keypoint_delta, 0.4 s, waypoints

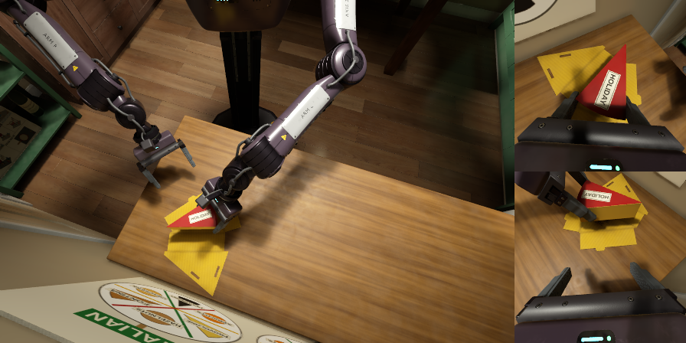R -242 675 264, 34 82 -46, -81 0 -59, 110. L -129 685 133, -47 82 -34, -59 0 81, 79. Base. Camera 750, 1 93 37, 100 -2 0

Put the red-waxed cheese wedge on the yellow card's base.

R499501499500500502501499500 L500525500502499493498499502 B499501500
